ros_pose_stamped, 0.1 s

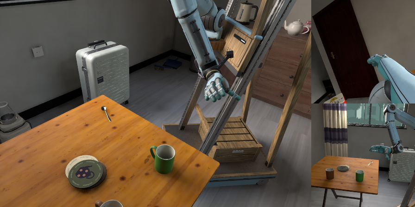R 298 499 962, -40 85 -34, 74 51 43, 96, tips 15 -31 111, 21 124 112, 4 126 111, -13 128 107, -30 123 86. Camera 649 1048 1338, -12 -81 -58, -99 11 6
pose: {position: {x: 0.2978, y: 0.4994, z: 0.9625}, orientation: {x: -0.264, y: -0.774, z: -0.416, w: 0.398}}
gripper: {position: 0.0960}
thumb: {thumb_x: 0.0154, thumb_y: -0.0309, thumb_z: 0.1105}
index: {index_x: 0.0209, index_y: 0.1242, index_z: 0.1116}
middle: {middle_x: 0.0040, middle_y: 0.1263, middle_z: 0.1111}
ring: {ring_x: -0.0126, ring_y: 0.1280, ring_z: 0.1072}
little: {little_x: -0.0300, little_y: 0.1230, little_z: 0.0860}

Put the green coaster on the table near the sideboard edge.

pose: {position: {x: 0.3690, y: 0.5060, z: 0.9341}, orientation: {x: -0.277, y: -0.823, z: -0.412, w: 0.277}}
thumb: {thumb_x: 0.0155, thumb_y: -0.0339, thumb_z: 0.1092}
index: {index_x: 0.0210, index_y: 0.1272, index_z: 0.1098}
middle: {middle_x: 0.0040, middle_y: 0.1275, middle_z: 0.1113}
ring: {ring_x: -0.0127, ring_y: 0.1284, ring_z: 0.1068}
little: {little_x: -0.0299, little_y: 0.1232, little_z: 0.0860}
